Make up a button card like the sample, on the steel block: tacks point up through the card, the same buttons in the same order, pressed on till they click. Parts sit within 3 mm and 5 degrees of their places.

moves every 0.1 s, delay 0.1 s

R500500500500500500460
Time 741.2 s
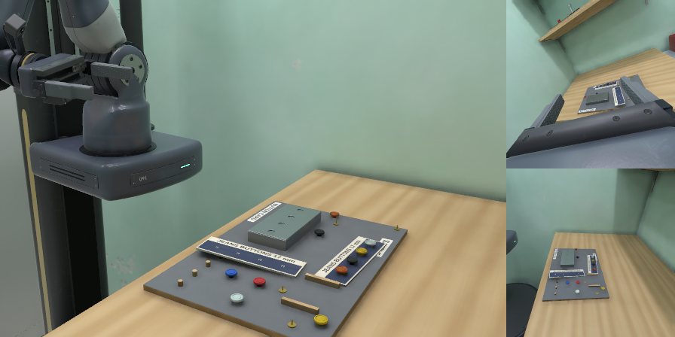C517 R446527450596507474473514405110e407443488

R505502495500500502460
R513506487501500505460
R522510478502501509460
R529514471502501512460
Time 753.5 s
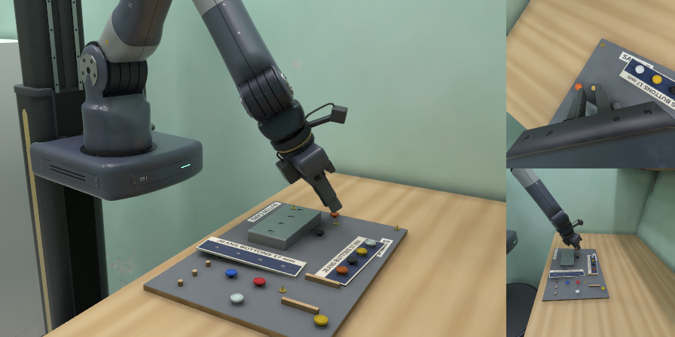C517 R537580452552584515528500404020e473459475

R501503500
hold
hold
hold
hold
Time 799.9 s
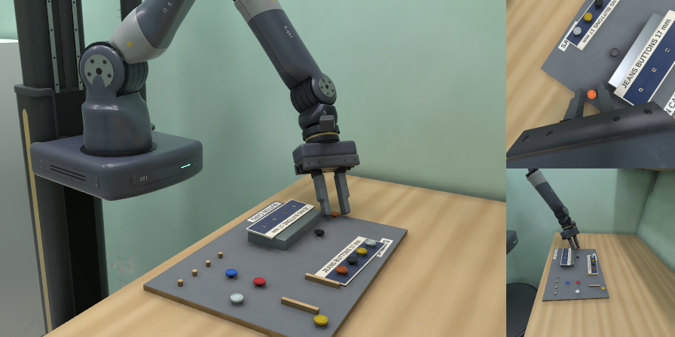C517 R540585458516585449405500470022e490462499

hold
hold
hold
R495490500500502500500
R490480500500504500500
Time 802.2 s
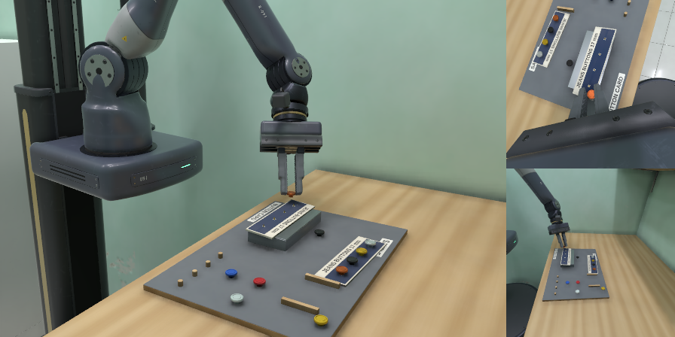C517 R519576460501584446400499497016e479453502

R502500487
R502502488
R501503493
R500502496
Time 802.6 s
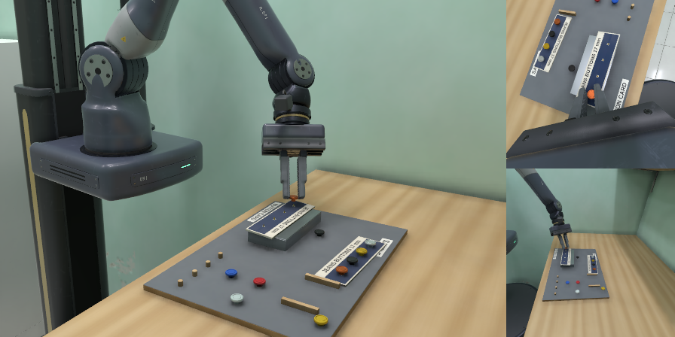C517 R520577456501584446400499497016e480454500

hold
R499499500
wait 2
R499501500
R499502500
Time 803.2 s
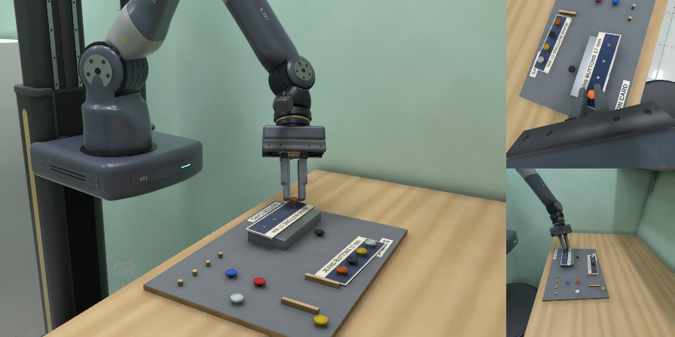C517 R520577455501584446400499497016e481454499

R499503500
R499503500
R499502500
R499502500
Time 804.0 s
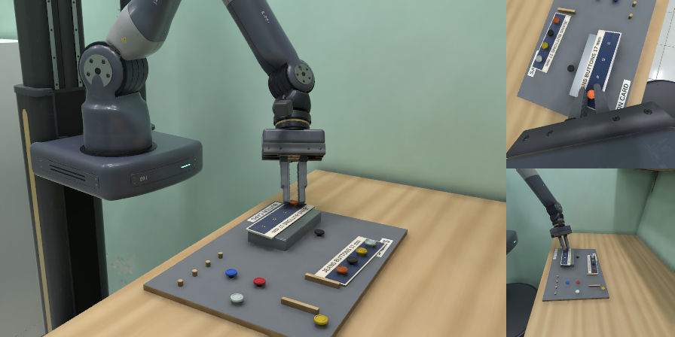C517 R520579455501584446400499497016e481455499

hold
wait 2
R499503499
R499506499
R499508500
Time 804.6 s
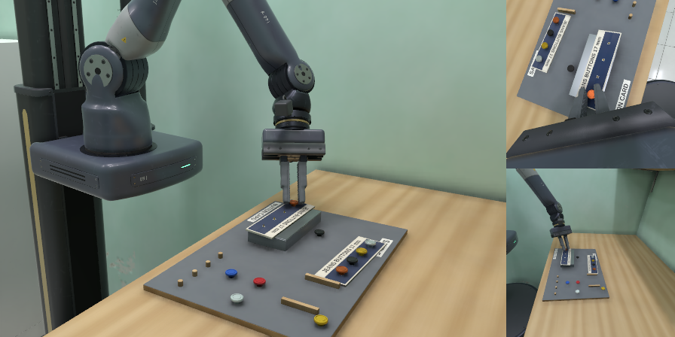C517 R520579455501584446400499497016e482455499

R499510500
R499510500501500500500
R499510499
hold
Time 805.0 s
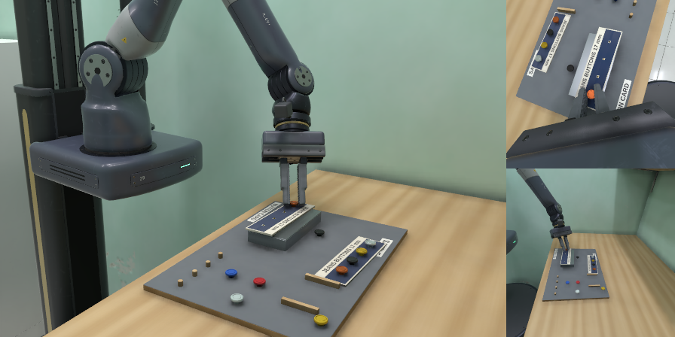C517 R520580455501583445400500497016e483456499

hold
R499507499
R499504499
R499501499
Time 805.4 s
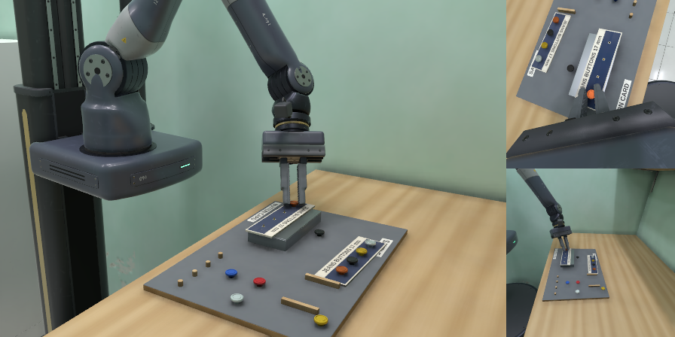C517 R520580455501584445400500497016e482456499

R499499499501500500511
hold
R499499500
hold
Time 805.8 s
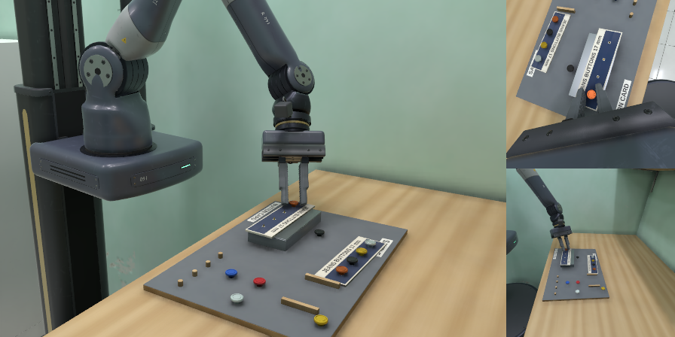C517 R520580455501584446400500497026e482456498

hold
hold
R500492499501498500500
R501487497502496500500
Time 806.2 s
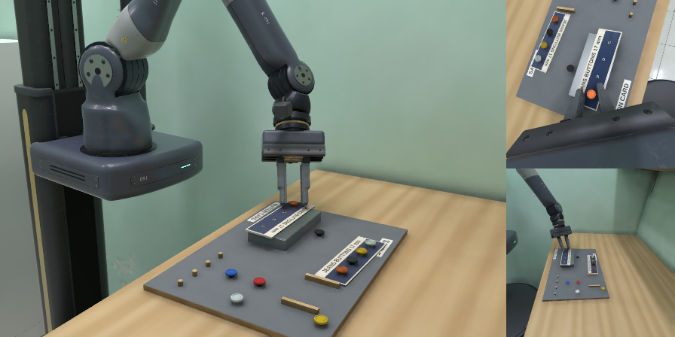C517 R520579455501584446400499497027e482455499

R504490492504493501500
R506497488506489502500
R508500486508486502500
R508500486508485502500
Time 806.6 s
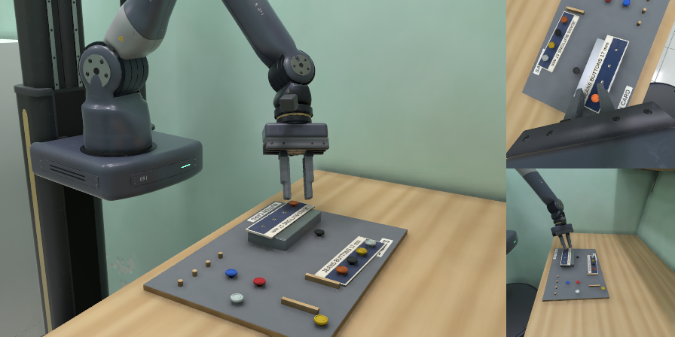C517 R522576452505587452401498486027e477453496

R508500486508485502500
R508500486508485502500
R507500486507485502500
R506500487507486502500
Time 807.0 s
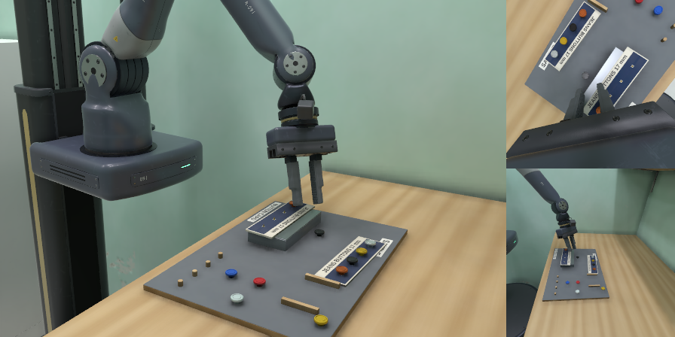C517 R526576446511593465407498465027e475454490

R506503489506487502500
R506506491505489502500
R504507493505491502500
R503508494504492502500
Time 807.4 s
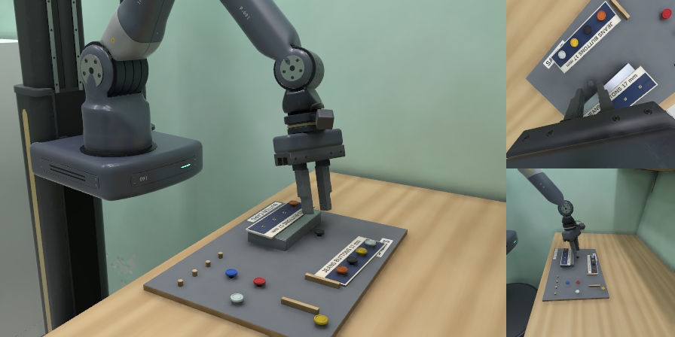C517 R528578441514596477415500447027e476456484

R502507495502495501500
R500505497501497501500
hold
R499500500
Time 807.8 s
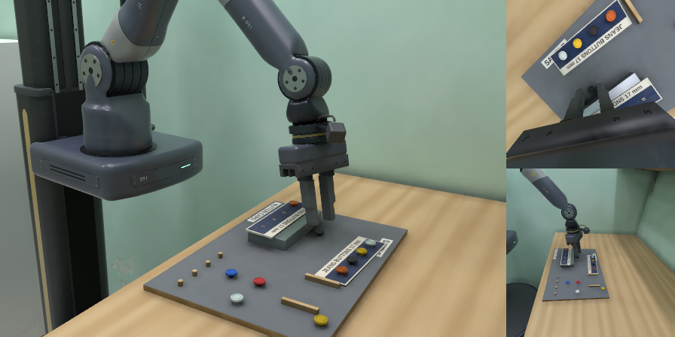C517 R530581439513598482420500440027e478459481

R499500500500500500500
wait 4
R500504500
R500510499
R500511499
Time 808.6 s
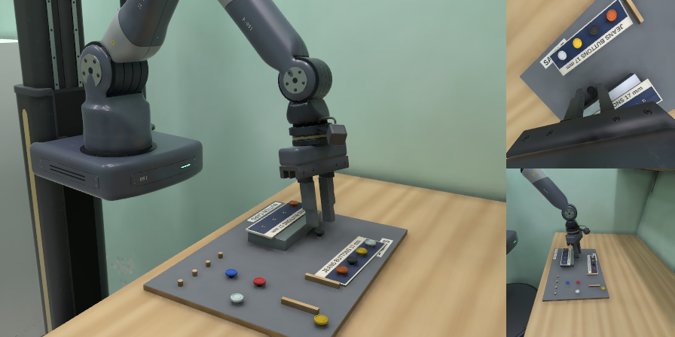C517 R530582439513598482420500440027e478460480

R500508499
R500505499
hold
hold
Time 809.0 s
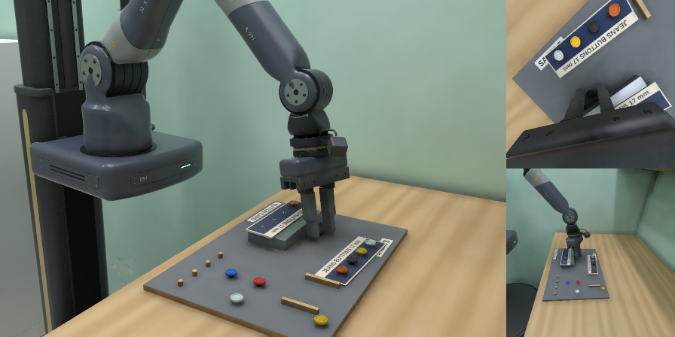C517 R530586438513598483420500440027e480462478

R499499501500500500474
hold
R499499500
hold
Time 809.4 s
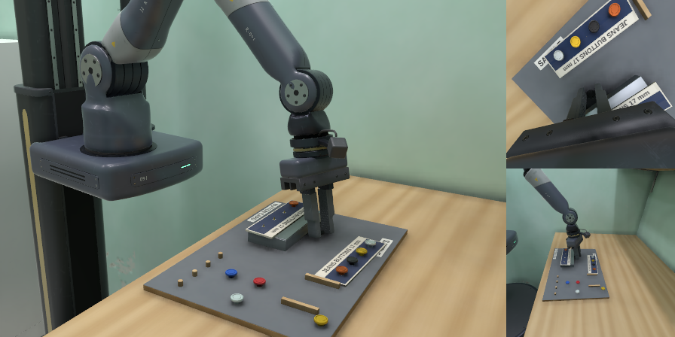C517 R530586438513598483420500440016e480462479

hold
hold
R496489503500501500500
R492477506500502500500
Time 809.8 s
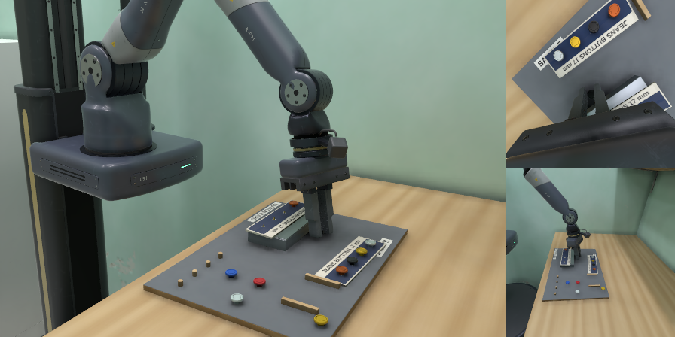C517 R530586438513598483420500440016e480462478

R486469510500504499500
R480468514500506500500
R475478519500508500500
R473492521500509500500
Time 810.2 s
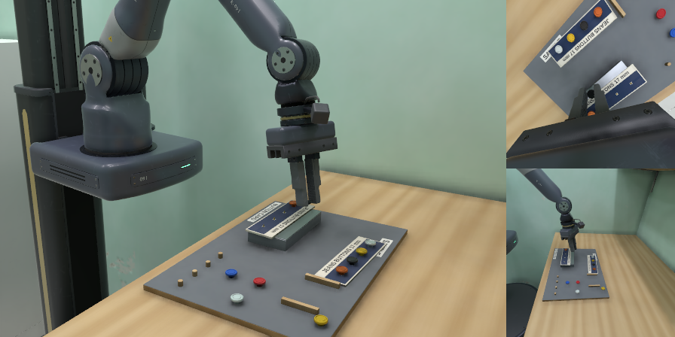C517 R523573443512597481416500446016e472453485

R477504517500508501500
R483510512501506501500
R489511508501504500500
R493509505500502500500
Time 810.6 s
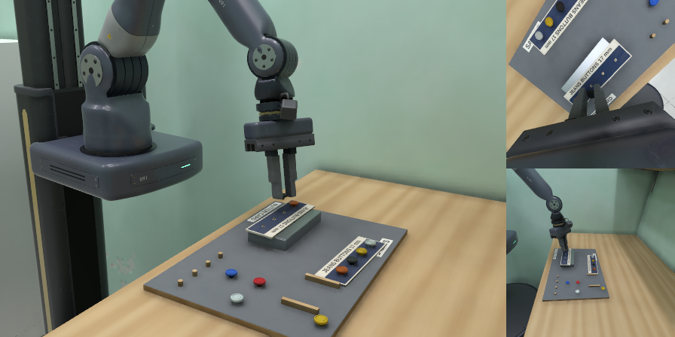C517 R514575450510598481410500456016e468449489

hold
R499501500
hold
hold
hold
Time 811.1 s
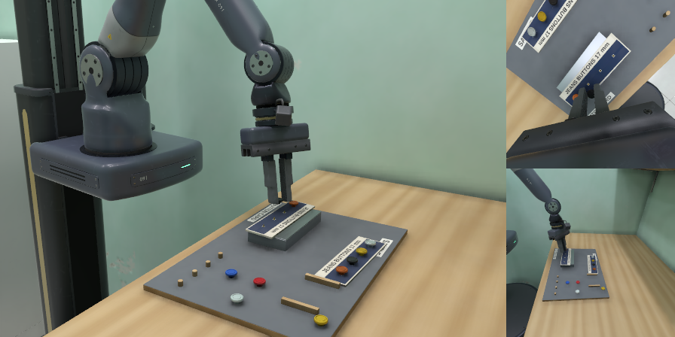C517 R513577451509598480410500457016e468450489

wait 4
R503500495
R506501491
R506503492
R503503495
hold
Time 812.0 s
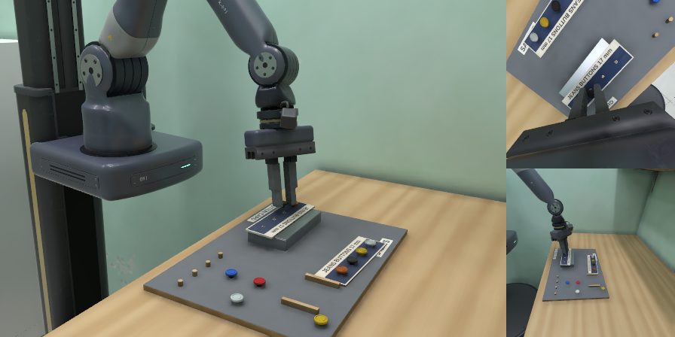C517 R515578448509598480410500457016e470451487

R500500500
hold
R499500500
hold
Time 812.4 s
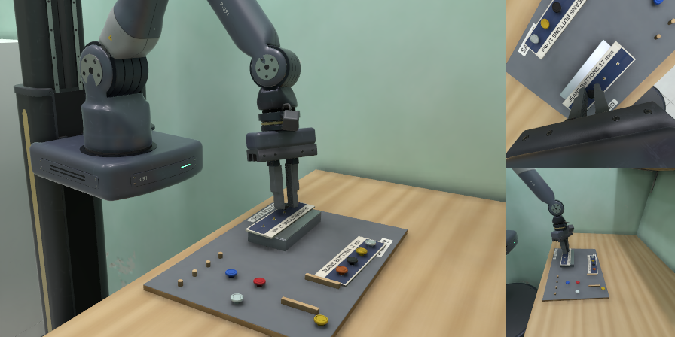C517 R516578448509598480410500457016e471452487

R499501500
R499502500
R500502500
R500502500
R499503500
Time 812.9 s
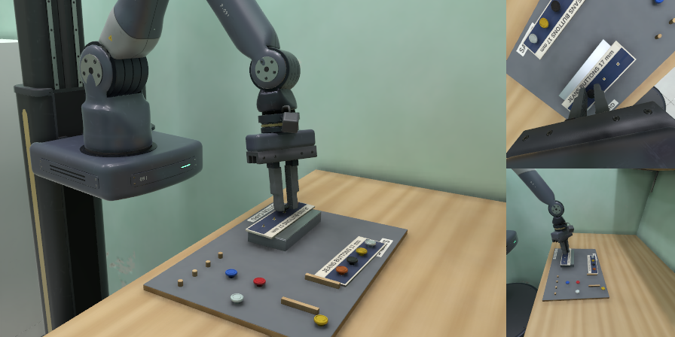C517 R516579448509598480410500457016e471452486

R499503500
R499499500
hold
R499500500
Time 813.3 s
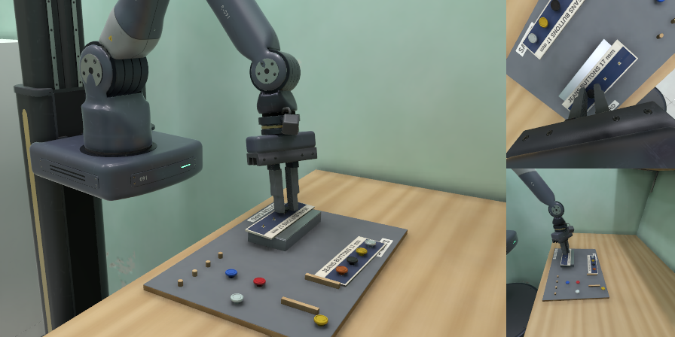C517 R516580448509598480410500457016e471453486

hold
hold
hold
R499503500
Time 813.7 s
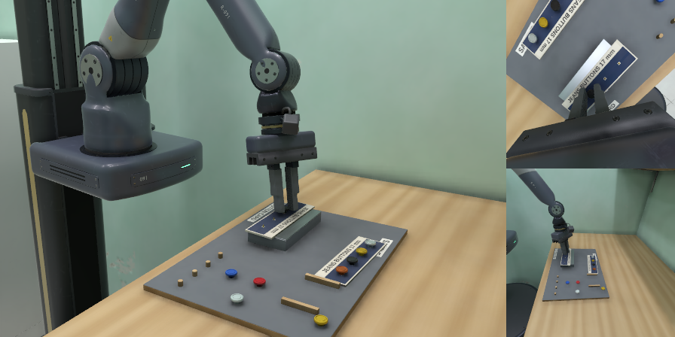C517 R516580448509598480410500457016e471453486

R499506500
R499508500
R499510500
R499511500
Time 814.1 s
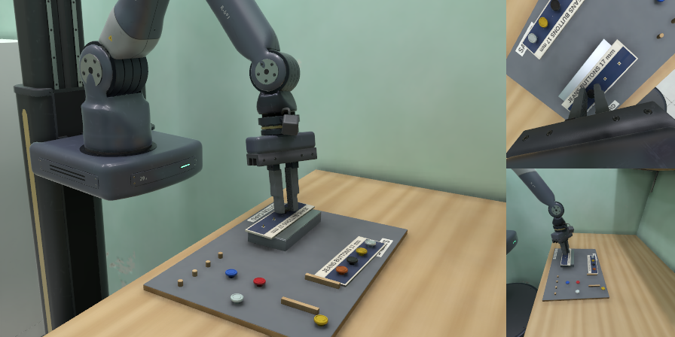C517 R516580448510597480410500457016e472453486

R499510500
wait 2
R499506500
R499503500
R499501500
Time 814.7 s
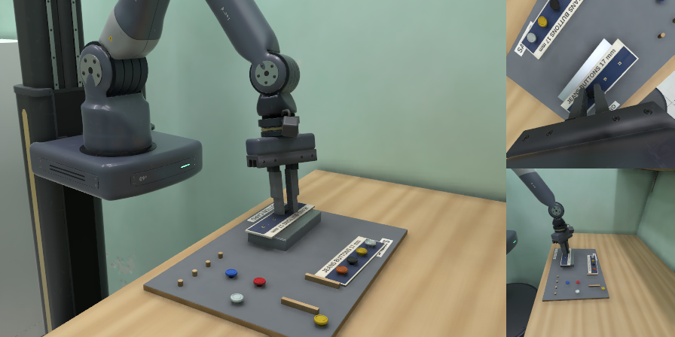C517 R516581448510597480410500457016e472453486

R499499500500500500511
R499498500
hold
hold
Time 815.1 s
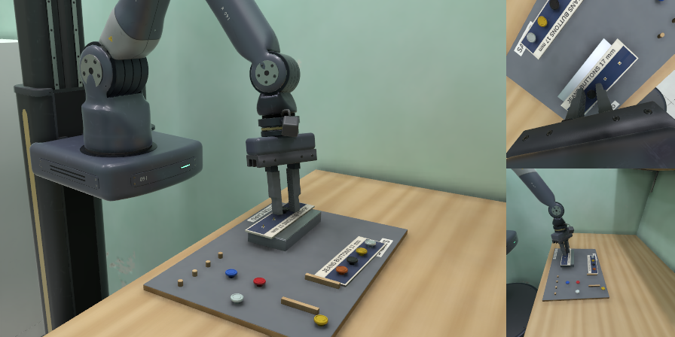C517 R516580448509598480410500457027e472453486

hold
hold
R499489499
R500481494499501500500
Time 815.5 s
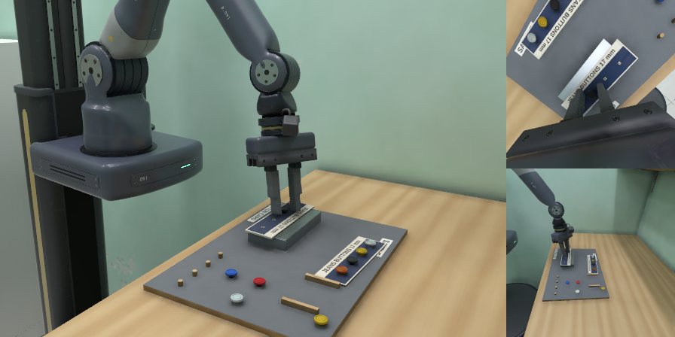C517 R516580448509598480410500457027e472453486

R501485478497504499500
R503494461495507498500
R504499451493508497500
R504499450492508497500
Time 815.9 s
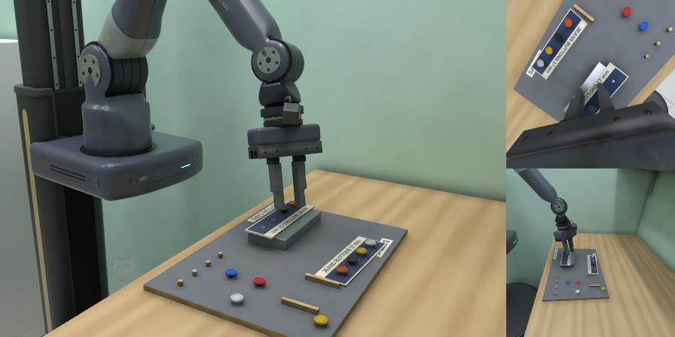C517 R517575436510596474407499463027e469452485

R504499450492508497500
R504499448492508498500
R504500449492509498500
R504502450492509498500
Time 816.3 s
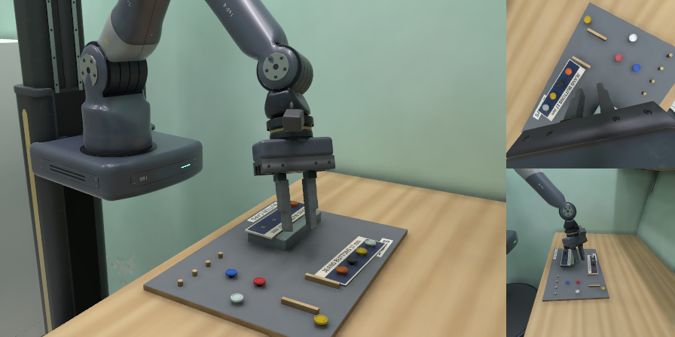C517 R518574413509592462403499475027e471458476

R504505451492508498500
R504507452492508498500
R504508458492507498500
R503508465494506499500
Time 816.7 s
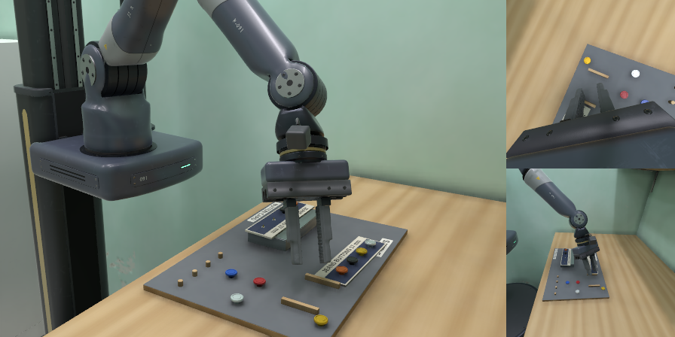C517 R520577392506587451401500488027e475466466

R502507472495505499500
R501506477496504499500
R501504485497502500500
R500503491498501500500
